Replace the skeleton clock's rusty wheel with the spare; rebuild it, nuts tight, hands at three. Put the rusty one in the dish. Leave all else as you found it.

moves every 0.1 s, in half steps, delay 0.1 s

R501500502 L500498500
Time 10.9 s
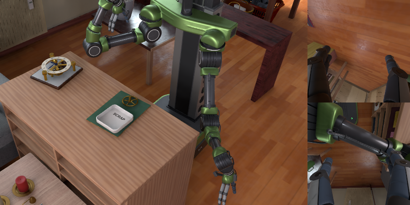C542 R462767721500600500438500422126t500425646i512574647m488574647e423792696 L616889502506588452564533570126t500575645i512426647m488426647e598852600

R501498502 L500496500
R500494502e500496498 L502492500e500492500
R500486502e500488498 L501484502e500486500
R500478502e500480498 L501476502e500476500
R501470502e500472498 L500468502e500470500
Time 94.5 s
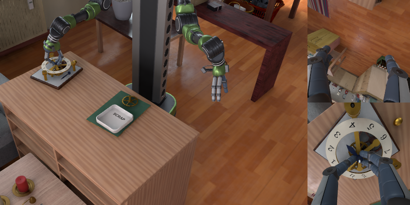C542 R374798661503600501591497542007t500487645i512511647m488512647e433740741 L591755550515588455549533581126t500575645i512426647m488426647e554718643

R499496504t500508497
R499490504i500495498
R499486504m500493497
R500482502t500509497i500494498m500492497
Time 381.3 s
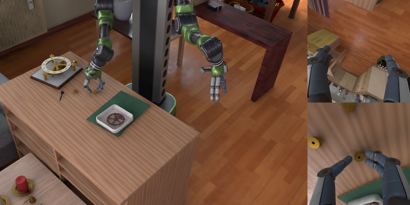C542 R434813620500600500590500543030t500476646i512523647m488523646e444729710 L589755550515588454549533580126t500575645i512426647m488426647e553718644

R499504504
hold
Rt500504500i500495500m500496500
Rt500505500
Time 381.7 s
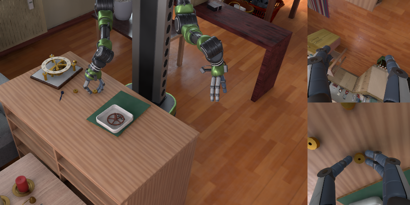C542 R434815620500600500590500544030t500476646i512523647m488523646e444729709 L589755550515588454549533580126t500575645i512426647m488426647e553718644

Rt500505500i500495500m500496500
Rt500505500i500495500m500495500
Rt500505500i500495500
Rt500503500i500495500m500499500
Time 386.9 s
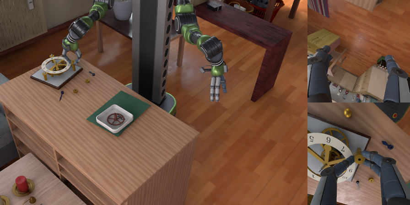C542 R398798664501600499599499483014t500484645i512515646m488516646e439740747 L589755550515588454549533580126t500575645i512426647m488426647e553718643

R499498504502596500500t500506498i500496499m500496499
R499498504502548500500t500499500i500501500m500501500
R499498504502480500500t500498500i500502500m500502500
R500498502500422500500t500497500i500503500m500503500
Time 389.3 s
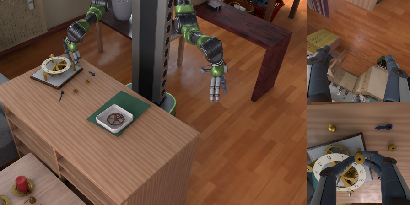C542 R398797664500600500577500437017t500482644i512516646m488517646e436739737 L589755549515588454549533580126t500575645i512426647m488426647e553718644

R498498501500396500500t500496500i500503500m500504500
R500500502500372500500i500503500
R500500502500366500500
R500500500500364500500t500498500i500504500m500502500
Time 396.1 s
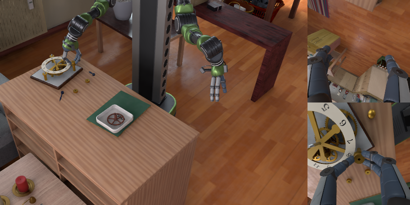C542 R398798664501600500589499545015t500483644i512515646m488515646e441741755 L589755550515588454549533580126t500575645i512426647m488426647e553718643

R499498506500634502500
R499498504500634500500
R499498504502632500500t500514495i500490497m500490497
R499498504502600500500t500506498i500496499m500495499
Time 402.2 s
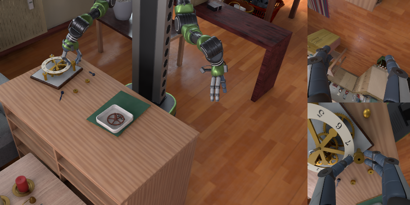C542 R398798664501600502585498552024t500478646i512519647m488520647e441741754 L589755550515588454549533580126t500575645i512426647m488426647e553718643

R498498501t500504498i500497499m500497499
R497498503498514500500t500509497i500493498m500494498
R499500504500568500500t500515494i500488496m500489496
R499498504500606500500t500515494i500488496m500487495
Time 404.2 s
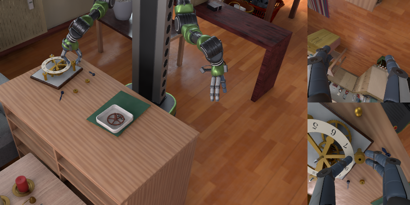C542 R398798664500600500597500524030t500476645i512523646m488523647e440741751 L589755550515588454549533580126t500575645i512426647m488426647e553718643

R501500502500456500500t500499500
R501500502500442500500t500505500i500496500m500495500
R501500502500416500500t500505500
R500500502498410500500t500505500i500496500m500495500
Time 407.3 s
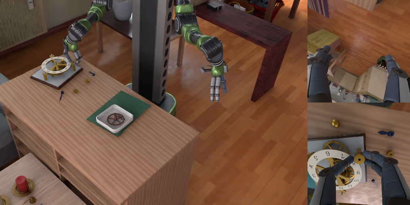C542 R398798664500600500592500461022t500479645i512518646m488519646e437739740 L589755550515588454549533580126t500575645i512426647m488426647e553718644

R498500501500366500500i500503500m500503500
R498500500498366500500t500501501i500499501m500498500
R498498500498370501500t500503501i500497501m500496500
R500498500496374501500t500504501
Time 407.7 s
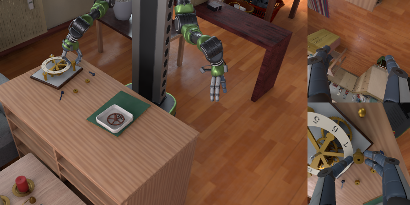C542 R398798664501600501591498542025t500478645i512520646m488521646e440741752 L589755550515588454549533580126t500575645i512426647m488426647e553718644

R498498500496404501500t500502500i500499500m500499500
R498498501t500505498i500497499m500497499
R499498504500508500500t500511496i500492498m500493498
R499500504500564500500t500516494i500488496m500488496
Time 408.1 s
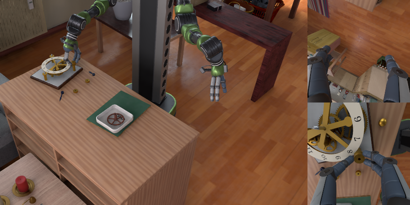C542 R398797663500600500559500581019t500481645i512517646m488518646e442741758 L589755550515588454549533580126t500575645i512426647m488426647e553718643

R499500504500604500500t500516494i500489496
R499498504500624500500t500517493i500490496m500488496
R499498506500632502500
R499498506500634502500
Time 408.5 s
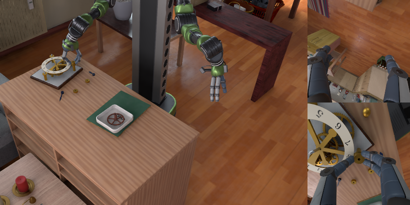C542 R398798664501600500591499542016t500482645i512514646m488516646e440741754 L589755550515588454549533580126t500575645i512426647m488426647e553718643

R499498506501636502500
R499498506502636500500
R499496504502612500500t500509497i500494498m500493498
R499496504502568500500t500501500i500499500m500499500
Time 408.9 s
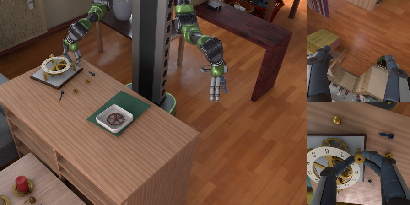C542 R398798664501600499588499452015t500483644i512515646m488517646e437740741 L589755550515588454549533580126t500575645i512426647m488426647e553718644

R499498504502506500500t500498500i500501500m500501500
R499498504500442500500t500497500i500502500m500502500
R500500502500394500500t500496500i500503500m500503500
R500498502500372500500t500495500i500506500m500505500
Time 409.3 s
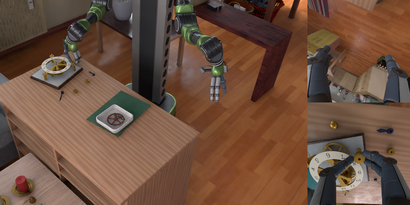C542 R398798664501600500589499454021t500480645i512517646m488519646e436739739 L589755550515588454549533580126t500575645i512426647m488426647e553718644

R498498501500366500500i500506500
R498498500498366500500
R498500500498368501500t500504500i500496500m500495500
R500500500498372501500t500504500i500496500m500495500
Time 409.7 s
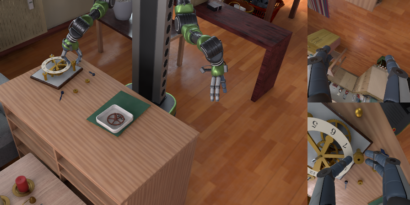C542 R398798664502600501597498524030t500476645i512523646m488523646e440741751 L589755550515588454549533580126t500575645i512426647m488426647e553718644

R500498500496390501500i500496500m500495500
R498498500496430501500t500504500i500496500m500496500
R498498501t500502500i500499500m500498500
Rt500507497i500495498m500495498
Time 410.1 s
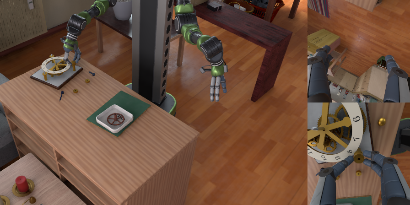C542 R398798663500600500559500581020t500480645i512518646m488518647e442741757 L589755550515588454549533580126t500575645i512426647m488426647e553718643

Rt500512495i500492497m500490496
Rt500512495i500491497
Rt500510497i500493498m500491497
Rt500509497i500494498
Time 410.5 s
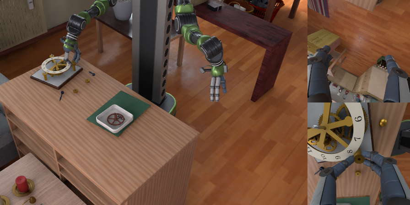C542 R398798663500600500558500582016t500482644i512515645m488516646e442741758 L589755550515588454549533580126t500575645i512426647m488426647e553718643

R499498504500514500500
R499498504500550500500
R499498504500590500500
R499498504500616500500t500511496
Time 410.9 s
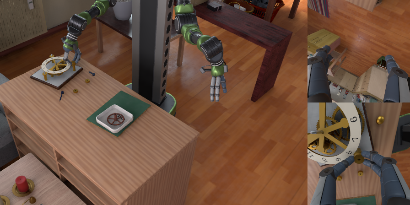C542 R398798664501600500571499570016t500482644i512515645m488516646e442741757 L589755550515588454549533580126t500575645i512426647m488426647e553718643

R499498504500628500500t500512496i500493498m500490497
R499498506500632502500t500514495i500492497m500489496
R499498506500634502500t500515494m500488495
R499498506501634502500i500491497m500487495
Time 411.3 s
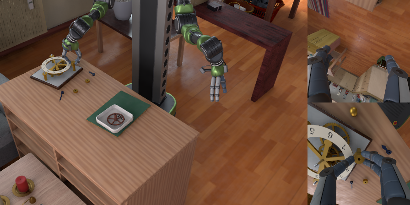C542 R398798664501600499600499500016t500482644i512514645m488516646e439741749 L589755550515588454549533580126t500575645i512426647m488426647e553718643

R499498506502626500500t500511496i500493498m500490497
R499496506502586500500t500503499i500498499m500497499
R499498504502534500500t500499500i500501500m500501500
R499498504500466500500t500497500i500502500m500502500
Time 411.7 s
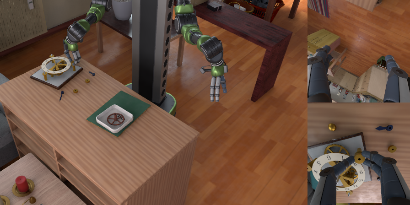C542 R398798664500600499578500437017t500482644i512516646m488517646e436739737 L589755549515588455549533580126t500575645i512426647m488426647e553718644

R500498502500412498500t500496500i500502500m500502500
R500500502500378498500t500496500i500503500m500503500
R500500500500368500500t500498500
R498500500498366500500i500503500m500503500
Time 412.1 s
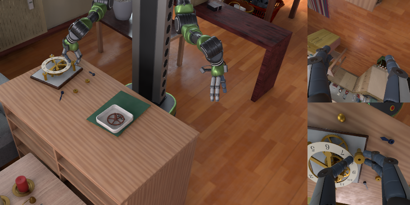C542 R398798664501600501599499485024t500478644i512519646m488520647e438740743 L589755550515588454549533580126t500575645i512426647m488426647e553718644

R498498500498366501500t500502501i500497501m500496500
R498498500498370501500
R500498500496378501500t500503501m500495500
R498496500496412501500t500501500i500500499m500499500
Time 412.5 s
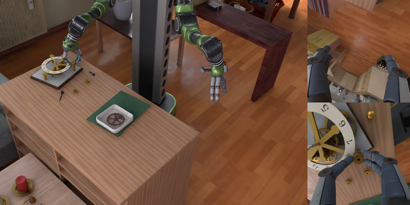C542 R398798664501600502584498554023t500479645i512518647m488519647e441741755 L589755550515588454549533580126t500575645i512426647m488426647e553718643

R498496501496458501500t500506498i500495498m500496498
R499498504498520500500t500512496i500491497m500491497
R499500504500572500500t500511496
R499498504500608500500t500511496m500491497
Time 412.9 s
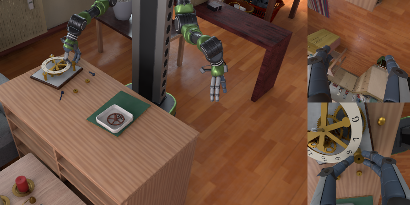C542 R398798664501600500567500575016t500481645i512514646m488516646e442741758 L589755550515588454549533580126t500575645i512426647m488426647e553718643

R499498504500626500500
R497498503500632502500
R499498506500634502500t500512496i500493498m500491497
R499498506500634502500t500514495i500491497m500489496
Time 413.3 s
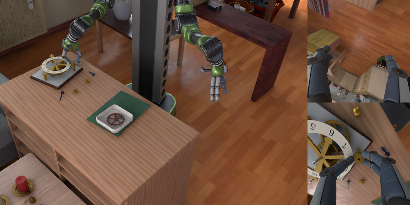C542 R398798664501600500600499508016t500482645i512514646m488516646e440741750 L589755550515588454549533580126t500575645i512426647m488426647e553718643

R499498506500634500500t500511496i500492497m500491497
R499498506502604500500t500505499i500496499m500495499
R499498504502558500500t500499500i500500499m500499500
R499498504502492500500t500498500i500501500m500501500
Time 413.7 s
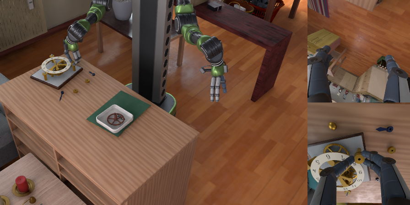C542 R398798664500600499582499443016t500482645i512515646m488516646e436739738 L589755550515588454549533580126t500575645i512426647m488426647e553718644

R499498504500430498500t500497500i500502500m500502500
R499500504500388498500t500496500i500503500m500503499
R500500502500370500500t500495500i500507500m500505499
R498498500500366500500t500497500m500505500
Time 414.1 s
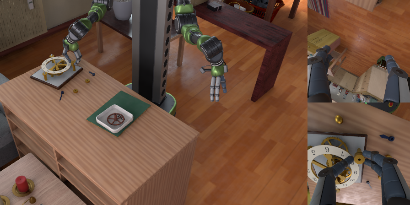C542 R398798664501600500597499476023t500478645i512518646m488519646e437740742 L589755550515588454549533580126t500575645i512426647m488426647e553718644

R498498500498364501500t500499501i500501501m500501501
R498498500498368501500t500504501i500496501m500496501
R500498500496372501500m500495500
R498498500496396501500t500505500i500495500m500494500
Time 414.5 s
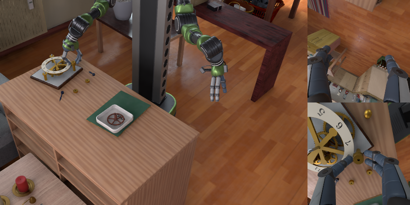C542 R398798664501600501588498547027t500477646i512521647m488522647e441741754 L589755550515588454549533580126t500575645i512426647m488426647e553718643

R498498500496438501500t500502499i500498499m500498499
Rt500506497i500495498m500496498
R500498502500496500500t500511495i500492496m500492496
Rt500510496i500493497m500492497
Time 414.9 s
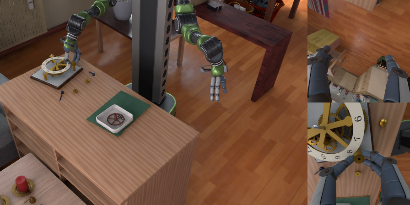C542 R398798663500600500558500582019t500481645i512516646m488517646e442741758 L589755550515588454549533580126t500575645i512426647m488426647e553718643

Rt500510497i500493498m500492498
Ri500493498m500492498
Rt500510497i500492498
R499498504500518500500t500511496i500491497m500491497
R499498504500558500500m500490497
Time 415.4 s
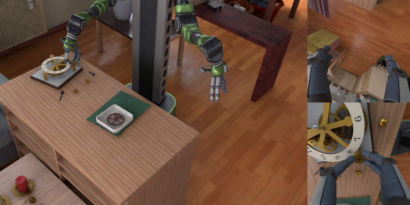C542 R398798663500600500558500581016t500482644i512515646m488516646e442741758 L589755550515588454549533580126t500575645i512426647m488426647e553718643

R499498504500596500500t500512496i500491497
R499498504500620500500t500514495i500490496m500489496
R499498506500630502500t500515494i500490496m500488496
R499498506500632502500m500489496
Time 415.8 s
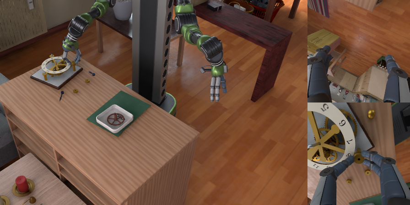C542 R398798664501600500589499545015t500482645i512514646m488515646e441741754 L589755550515588454549533580126t500575645i512426647m488426647e553718643

R499498506500634502500
R499498506500634500500t500514495
R499496506502620500500t500509497i500494498m500493497
R499496506502578500500t500502499i500498499m500498499
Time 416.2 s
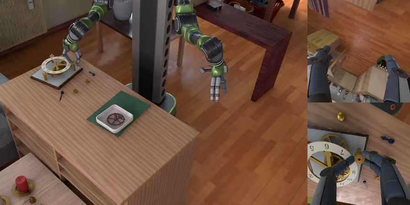C542 R398798664501600499594499465015t500483644i512514646m488516646e437740742 L589755550515588454549533580126t500575645i512426647m488426647e553718644

R499498504502520500500t500499500i500501500m500501500
R499498504500452500500t500497500i500501500m500501500
R500498502500402500500t500496500i500502500m500502500
R500498502500376500500t500495500i500506500m500505500
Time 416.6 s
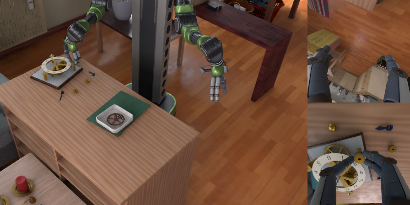C542 R398798664500600500583500444019t500481645i512517646m488518647e436739738 L589755549515588455549533580126t500575645i512426647m488426647e553718644

R500500502500366500500i500507500m500506500
R500500500500364500500t500497501i500505500
R498500500498366500500t500503501i500496500m500495500
R498498500498370501500i500496500m500495500
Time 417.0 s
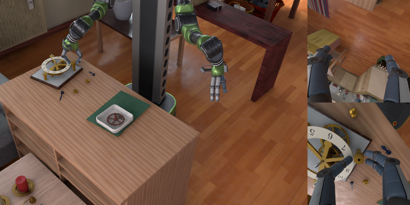C542 R398798664501600501598499520030t500476645i512523646m488523647e440741750 L589755550515588454549533580126t500575645i512426647m488426647e553718644

R498498500496382501500t500505500i500496500m500495500
R500496500496422501500t500501500i500501500m500499500
R500496500496470501500t500505498i500497499m500497499
R500498502498532500500t500511496i500492498m500491497
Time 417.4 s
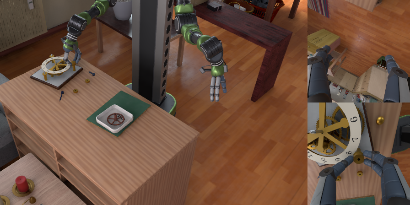C542 R398798664500600501562499579022t500480646i512519646m488519647e442741757 L589755550515588454549533580126t500575645i512426647m488426647e553718643

R499500504500580500500t500517493i500487496m500487495
R499500506500614500500m500489496
R499498506500628502500t500516494
R499498506500634502500
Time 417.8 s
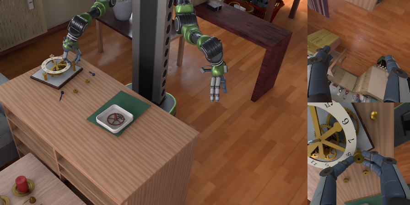C542 R398798664501600500585499552015t500482644i512515645m488514645e441741755 L589755550515588454549533580126t500575645i512426647m488426647e553718643

R499498506500636502500
R499498506502636500500
R501498506502632500500t500513495i500492497m500492497
R501498506502594500500t500505498i500496499m500496499
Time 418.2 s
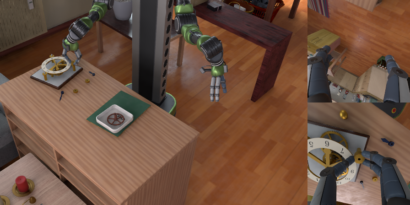C542 R398798664501600499596499472015t500483644i512515645m488515645e438740743 L589755550515588454549533580126t500575645i512426647m488426647e553718644

R499498506502546500500t500499500i500501500m500500499
R499498504502478500500t500498500i500502500m500501500
R499498504500420500500t500497500i500502500m500502500
R500500502500382500500t500496500i500503500m500503500
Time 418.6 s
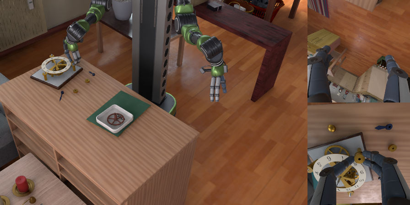C542 R398798664500600499580499440018t500481644i512517646m488517646e436739737 L589755549515588455549533580126t500575645i512426647m488426647e553718644

R500498502500368500500m500503500
R498498501500364500500m500503500
R498498500498364501500t500500501i500499501m500500501
R498498500498368501500t500503501i500497501m500497501
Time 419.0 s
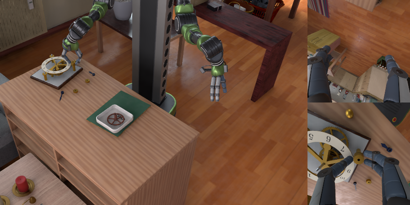C542 R399798664502600501599498511025t500478644i512520646m488520646e439741749 L589755550515588454549533580126t500575645i512426647m488426647e553718644

R499498498496372501500i500496501
R496496499496402501500t500499500i500499500m500501500
Rt500504498i500497499m500498499
R500498502498482501500t500510496i500493497m500494497
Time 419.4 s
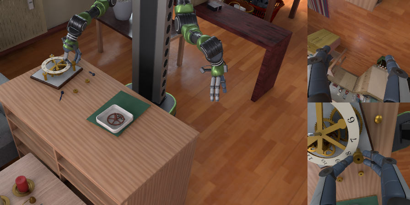C542 R398798664501600501564498577022t500479646i512517647m488518647e442741757 L589755550515588454549533580126t500575645i512426647m488426647e553718643

Rt500518493i500487495m500487495
Rm500488496
hold
hold
R499498504500542500500
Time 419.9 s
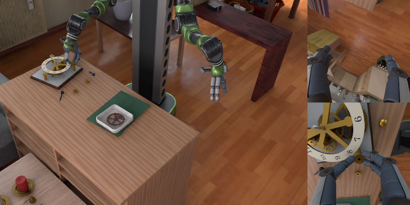C542 R398798664500600500558500581016t500482644i512515646m488516645e442741758 L589755550515588454549533580126t500575645i512426647m488426647e553718643

R499498504500584500500
R499498504500616500500
R499498504500628502500
R499498504500634502500
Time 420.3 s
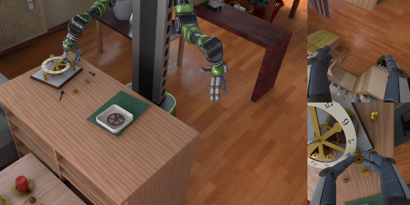C542 R398798664501600500585499553016t500482644i512514646m488516645e441741755 L589755550515588454549533580126t500575645i512426647m488426647e553718643

R499498504500636502500
R499498504501636502500
R499498504501632502500t500513496i500492497m500490497
R499498504502596500500t500505499i500496499m500496499
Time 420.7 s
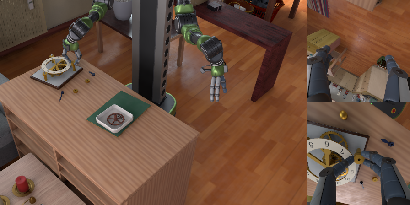C542 R398798664501600499596499473016t500482644i512514646m488516646e438740744 L589755550515588454549533580126t500575645i512426647m488426647e553718643

R497498503502546500500t500499500i500501500m500501500
R497498503502478500500t500498500i500501500m500502500
R497500503500420500500t500497500i500502500m500502500
R500500502500382500500t500496500i500502500m500503500
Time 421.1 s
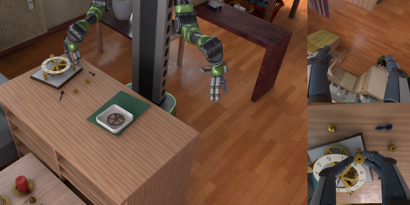C542 R398798664500600500580500440020t500480645i512517646m488518646e436739737 L589755550515588454549533580126t500575645i512426647m488426647e553718644

R500498502500368500500t500498500
R500498500500366500500t500500499
R498498500498366500500t500500501i500498500m500499500
R498498500498370500500t500502501m500496500
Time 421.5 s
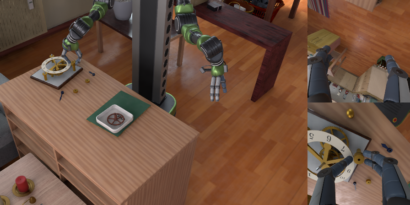C542 R398798664501600501599499511025t500478644i512518646m488521646e439741749 L589755550515588454549533580126t500575645i512426647m488426647e553718644

R498498500496374501500
R498498500496404501500t500504500m500496500
Rt500501500m500501500
R500498502498508501500t500505498i500497499m500498499
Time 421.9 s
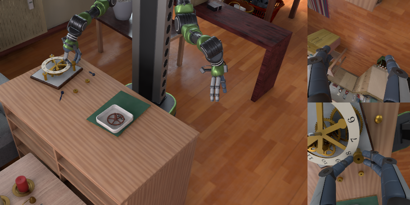C542 R398798664501600501564499577020t500479645i512516646m488517646e442741757 L589755550515588454549533580126t500575645i512426647m488426647e553718643

R499500504500564500500t500510496i500492497m500493497
R499500504500602500500t500509497m500493498
R499498504500624500500t500506498i500496499m500496499
R499498504500630502500t500508498i500495499m500495499
